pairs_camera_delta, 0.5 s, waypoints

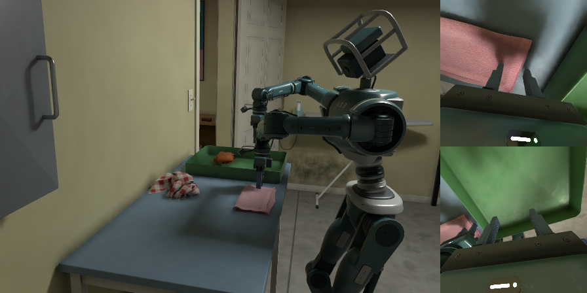R 178 -34 1760, -2 97 24, 39 -21 89, 65. L 164 159 1563, -6 99 11, 23 -9 97, 42. Base. Camera 561, 2 -97 -25

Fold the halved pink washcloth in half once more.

R: position x=+0 y=+0 z=+0 | L: position x=-4 y=+12 z=-5 rotation rx=+0.1 ry=+0.0 rz=+0.0 grip=-26 | base forward=+0 left=+0 turn_left=+0.0
